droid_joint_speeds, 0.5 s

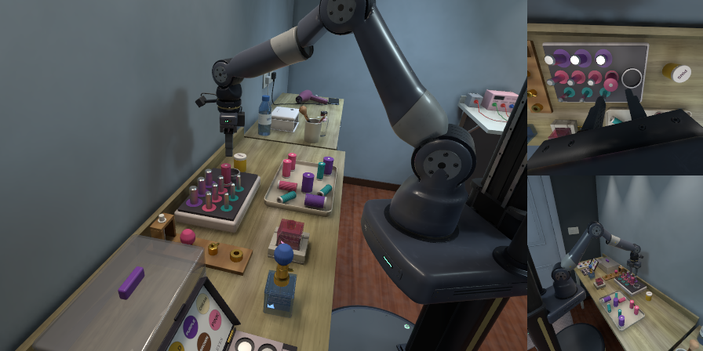R joints 36 48 66 0 66 -32, 502 -322 962, 0 0 -100, -7 -100 0, 38. Torso joints 529. Base. Camera 527 545 1344, -13 -87 -48, -99 13 4

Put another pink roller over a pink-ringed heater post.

[0.41, -0.19, 0.22, 0.00, -0.04, -0.88, 0.63, 0.000, 0.000, 0.000, 0.000]
